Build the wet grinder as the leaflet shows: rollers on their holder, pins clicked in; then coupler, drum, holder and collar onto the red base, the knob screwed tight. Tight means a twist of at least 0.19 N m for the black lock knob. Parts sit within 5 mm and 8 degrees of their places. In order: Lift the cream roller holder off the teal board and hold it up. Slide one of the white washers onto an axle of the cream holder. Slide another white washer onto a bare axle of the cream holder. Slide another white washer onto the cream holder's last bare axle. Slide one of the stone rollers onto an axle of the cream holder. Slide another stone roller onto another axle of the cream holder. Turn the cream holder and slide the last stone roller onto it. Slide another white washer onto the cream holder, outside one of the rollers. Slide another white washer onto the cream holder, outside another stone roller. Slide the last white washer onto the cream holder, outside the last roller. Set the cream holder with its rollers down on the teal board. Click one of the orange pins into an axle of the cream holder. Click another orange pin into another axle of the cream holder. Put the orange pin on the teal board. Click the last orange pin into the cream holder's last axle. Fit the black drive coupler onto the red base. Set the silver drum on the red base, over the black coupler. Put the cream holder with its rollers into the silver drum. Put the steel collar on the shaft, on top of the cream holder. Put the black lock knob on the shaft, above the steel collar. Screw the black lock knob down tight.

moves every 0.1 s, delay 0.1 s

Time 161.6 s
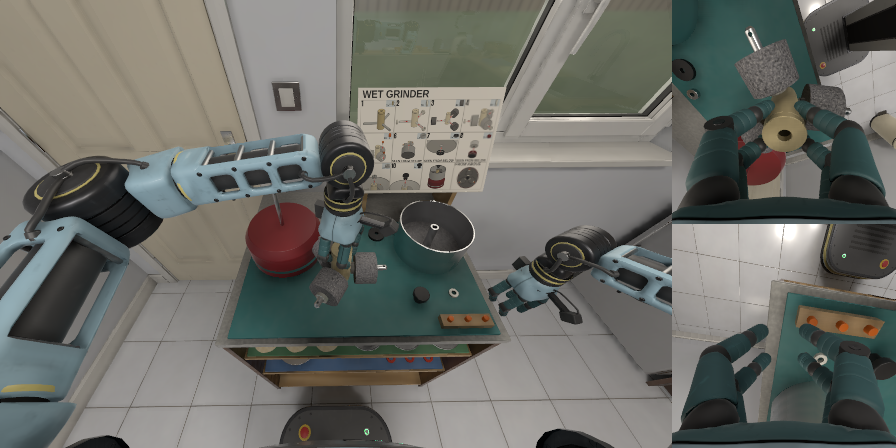C547 R601635308500600500402500482031t519476631i519524631m481524631r481477631e625556236 L501595314500600500460500408018t519518630i519483630m481484630r481516630e426548298

R448503545504500501500 Li508539473m508537475r509463475
R457505537504500501500 Li508539473m508537475r509463475
R469507525 Li508539473m508537475r509463475
R481507514e491505522 Li508539473m508537475r509463475
R490504506e495502512 Li508539473m508537475r509463475
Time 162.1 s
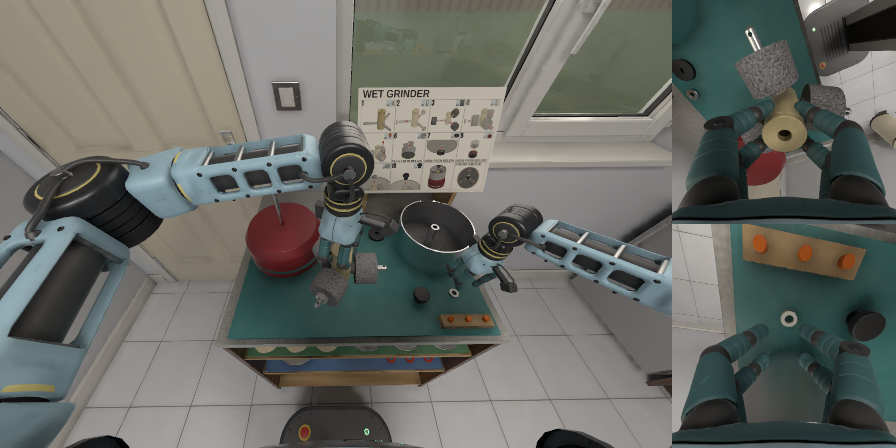C547 R583638325499600504402500482031t519476631i519524631m481524631r481477631e620564257 L501595314500600500460500408018t519518630i519483630m481484630r481516630e427548297

Li508539473m508537475r509463475
Li508539473m508537475r509463475
Li508539473m508537475r509463475
Li508539473m508537475r509463475
R499500498 Li508539473m508537475r509463475
R499505498 Li508539473m508537475r509463475
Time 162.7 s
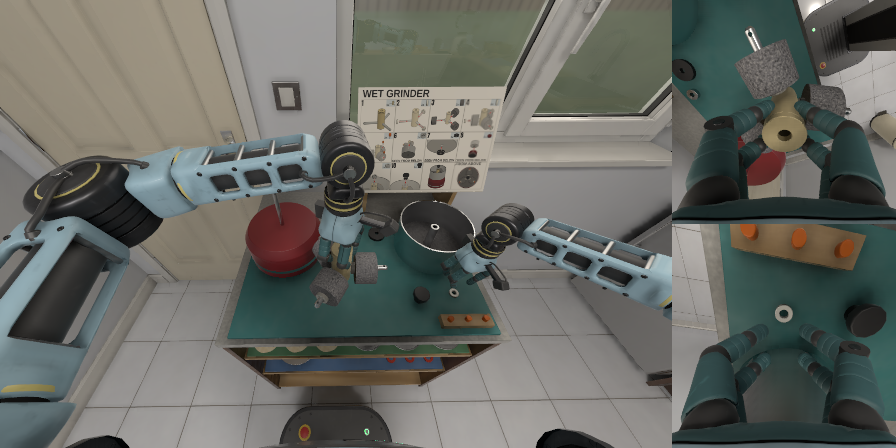C547 R582638326499600505402500481031t519476631i519524631m481524631r481477631e620564258 L501595314500600500460500408018t519518630i519483630m481484630r481516630e427548298

R499511498501500499500 Li508539473m508537475r509463475
R499519498 Li508539473m508537475r509463475
R498525498 Li508539473m508537475r509463475
R498526499 Li508539473m508537475r509463475
R499523498 Li508539473m508537475r509463475
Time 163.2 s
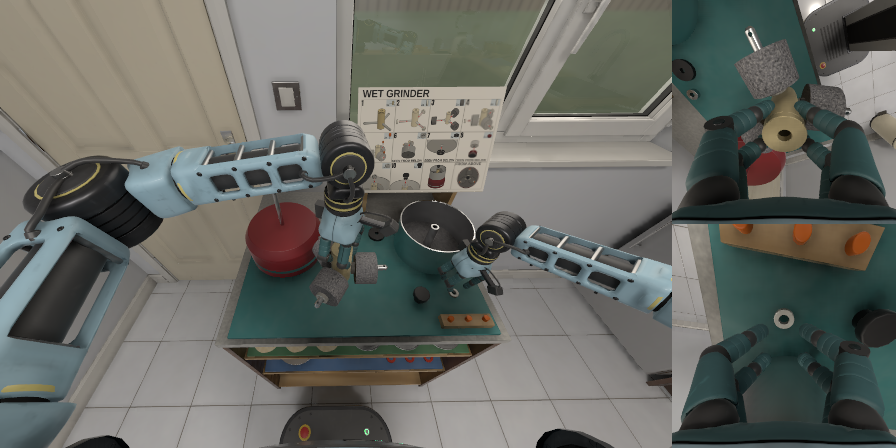C547 R582646326499600505402500481031t519476631i519524631m481524631r481477631e619566260 L501595314500600500460500408018t519518630i519483630m481484630r481516630e427548298

R499517498 Li508539473m508537475r509463475
R499511498 Li508539473m508537475r509463475
Li508539473m508537475r509463475
Li508539473m508537475r509463475
Li508539473m508537475r509463475
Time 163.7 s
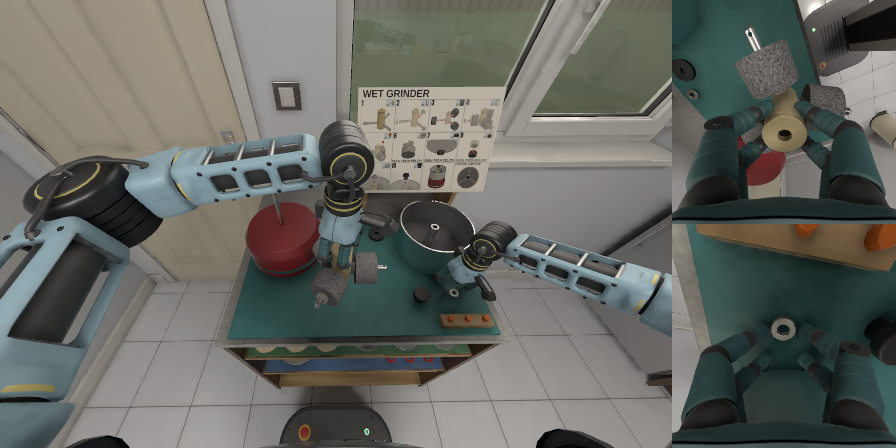C547 R582651326499600505402500481031t519476631i519523631m481524631r481477631e618568260 L501595314500600500460500408018t519518630i519483630m481484630r481516630e427548298

Rt500505500i500495500m500496500r500505500 Li508539473m509537475r509463475
Rm500495500 Li508539473m509537475r509463475
Rr500505500 Li508539473m509537475r509463475
Rt500505500i500495500m500495500r500504500 Li508539473m509537475r509463475
Ri500494500m500496500 Li508539473m509537475r509463475
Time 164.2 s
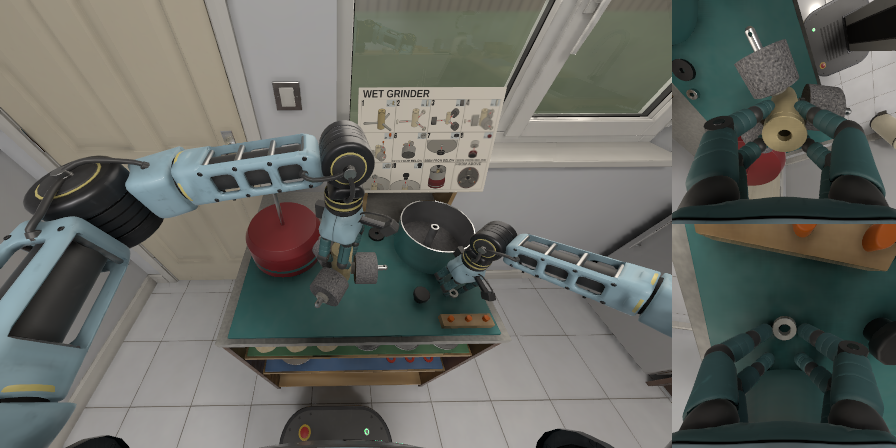C547 R582650326499600505402500481025t519481631i519522631m481520631r481481631e618568261 L501595314500600500460500408018t519518630i519483630m481484630r481516630e427548298

Rt500501500i500498500m500499500 Li508539473m509537475r509463475
R501501499t500502499i500496499m500498499r500503499 Li508539473m509537475r509463475
Rt500503499i500494498m500498499r500504499 Li508539473m509537475r509463475
Li508539473m509537475r509463475
Rt500502500i500494499 Li508539473m509537475r509463475
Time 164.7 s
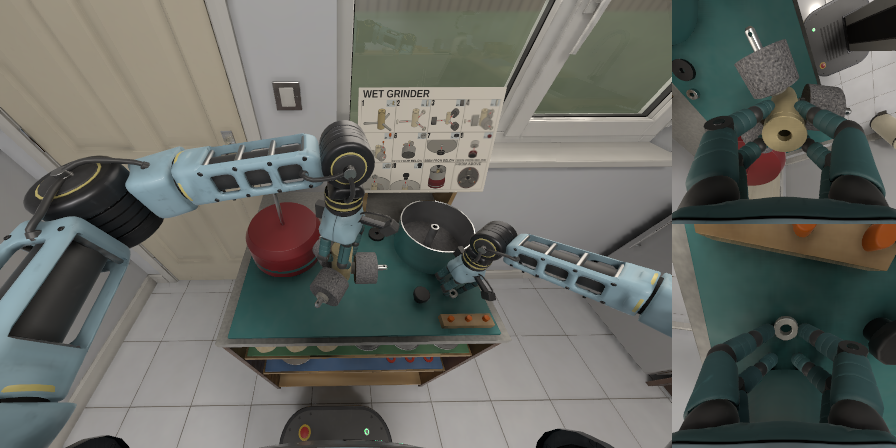C547 R582651326499600505402500481022t519483631i519522631m481516630r481486630e618568261 L501595314500600500460500408018t519518630i519483630m481484630r481516630e427548298

Li508539473m509537475r509463475
Li508539473m509537475r509463475
Li508539473m509537475r509463475
R500497498 Li508539473m509537475r509463475
R499491498501499501500 Li508539473m509537475r509463475
R495479497501497504500 Li508539473m509537475r509463475
R490466495502493509500 Li508539473m509537475r509463475
R483455493503489516500 Li508539473m509537475r509463475
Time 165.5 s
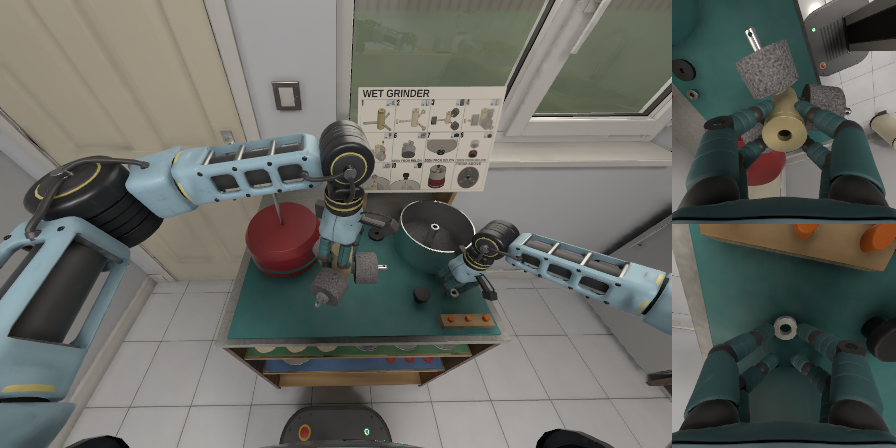C547 R581648325498600506402499481022t519483632i519521631m481515630r481487630e619567259 L501595314500600500460500408018t519518630i519483630m481484630r481516630e427548297

R477449492504484524500 Li508539473m509537475r509463475
R472447491506480530500 Li508539473m509537475r509463475
R469448491508478534500 Li508539473m509537475r509463475
R467452492510478535500 Li508539473m509537475r509463475
R466457492512479536500 Li508539473m509537475r509463475
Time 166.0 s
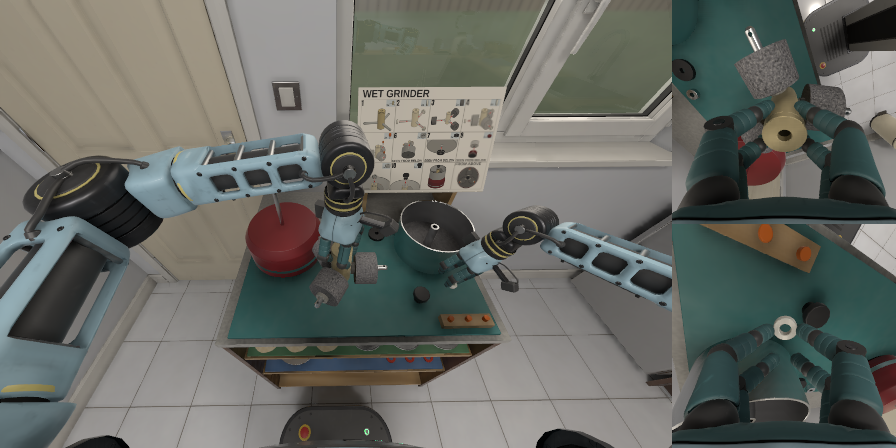C547 R572630323466594507413472460021t519483632i519520631m481515630r481487630e623562251 L501595314500600500460500408018t519518630i519483630m481484630r481516630e427548298

R466461492515480536500 Li508539473m509537475r509463475
R466465491516481536500 Li508539473m509537475r509463475
R467468491517482537500 Li508539473m509537475r509463475
R467471491518484537500 Li508539473m509537475r509463475
R466475492519486537500 Li508539473m509537475r509463475
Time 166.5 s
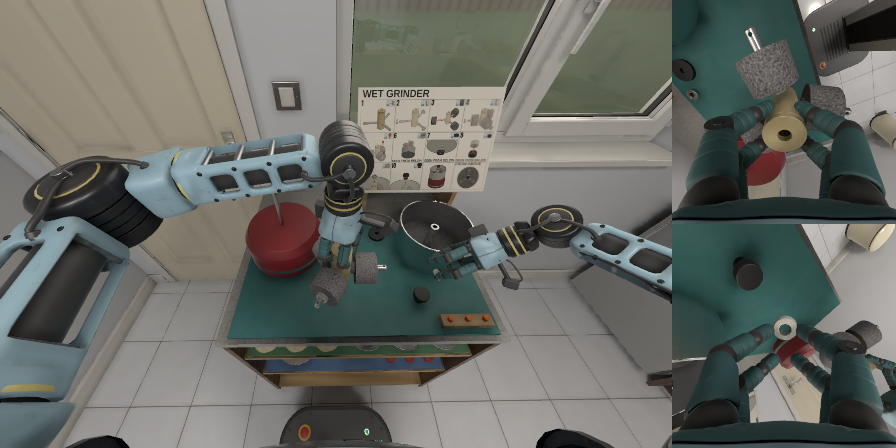C547 R556613319421561506453447429021t519483632i519520631m481515630r481487630e624560246 L501595314500600500460500408018t519518630i519483630m481484630r481516630e426548298

R466480492521488537500 Li508539473m509537475r509463475
R466485492522491536500 Li508539473m509537475r509463475
R467489492522493535500 Li508539473m509537475r509463475
R470493493519495532500e491524517 Li508539473m509537475r509463475
R476495494515496525500 Li508539473m509537475r509463475
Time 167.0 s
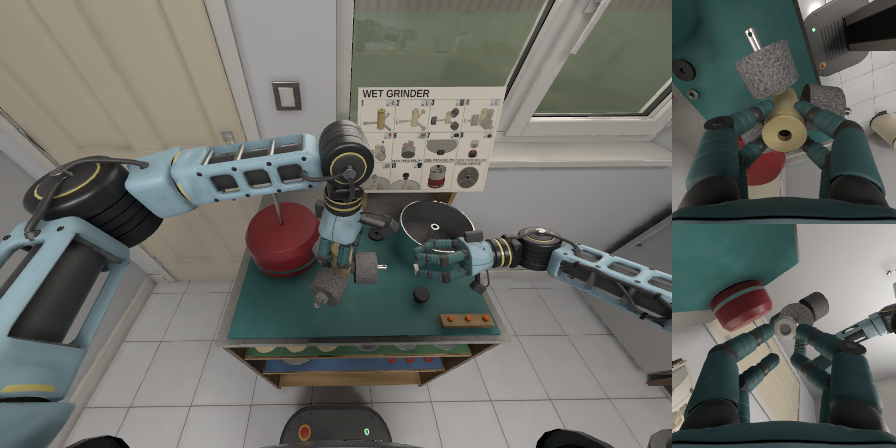C547 R542605316401516502491456411021t519483632i519520631m481515630r481487630e622567250 L501595314500600500460500408018t519518630i519483630m481484630r481516630e426548298

R484497496510498517500 Li508539473m509537475r509463475
R491498497506499510500 Li508539473m509537475r509463475
R495498497 Li508539473m509537475r509463475
Li508539473m509537475r509463475
Li508539473m509537475r509463475
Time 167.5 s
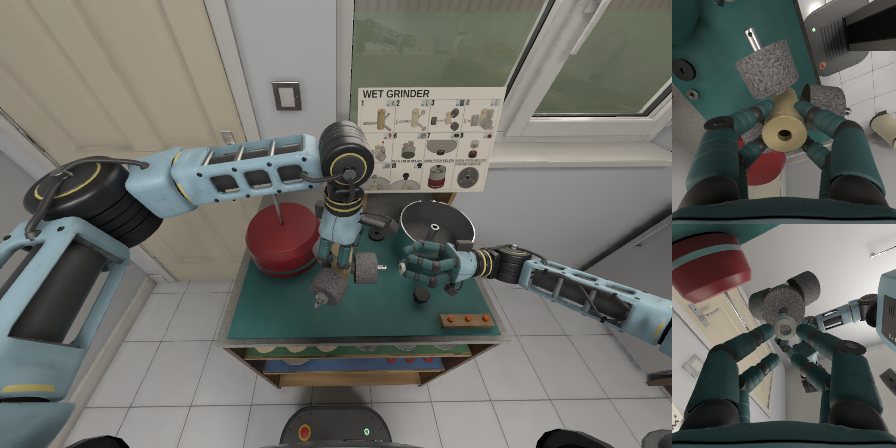C547 R537604315400495500501466406021t519483632i519520631m481515630r481487630e620572253 L501595314500600500460500408018t519518630i519483630m481484630r481516630e427548298

Li508539473m509537475r509463475
Li508539473m509537475r509463475
R494499498500502499500 Li508539473m509537475r509463475
R489499498500503499500 Li508539473m509537475r509463475
R483499499500504499500 Li508539473m509537475r509463475
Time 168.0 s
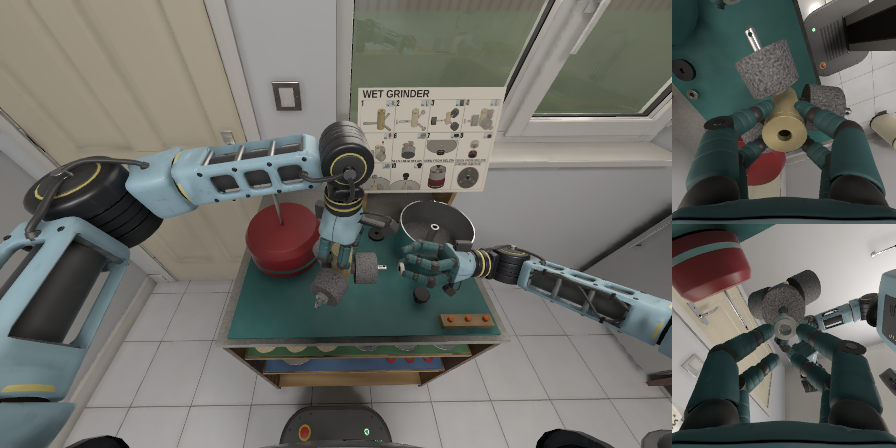C547 R536604316400496501500466406021t519483632i519520631m481515630r481487630e620572253 L501595314500600500460500408018t519518630i519483630m481484630r481516630e426548298

R481500499 Li508539473m509537475r509463475
R481499498500502500500 Li508539473m509537475r509463475
R483499498 Li508539473m509537475r509463475
R482499498 Li508539473m509537475r509463475
R480499498 Li508539473m509537475r509463475
